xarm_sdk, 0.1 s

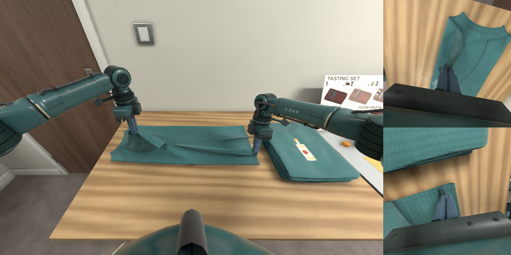R 515 -281 64, -30 -1 -95, -95 0 30, 3. L 533 233 160, -7 0 -100, 100 1 -7, 3. Base. Head 0 40. Camera 114 0 524, 77 0 -64, 0 -100 0
right.set_servo_cartesian([514.6, -280.6, 64.3, 162.7, -0.4, -90.0])
right.set_gripper_position(20)
left.set_servo_cartesian([532.5, 232.7, 160.5, -176.2, 0.1, 90.6])
left.set_gripper_position(27)
base.move(0.0, 0.0, 0.0)
head.move(0.1, 40.1)

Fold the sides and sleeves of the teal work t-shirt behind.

right.set_servo_cartesian([505.2, -280.5, 69.3, 162.5, -0.4, -90.0])
right.set_gripper_position(0)
left.set_servo_cartesian([510.8, 232.1, 170.4, -175.9, 0.1, 90.5])
left.set_gripper_position(46)
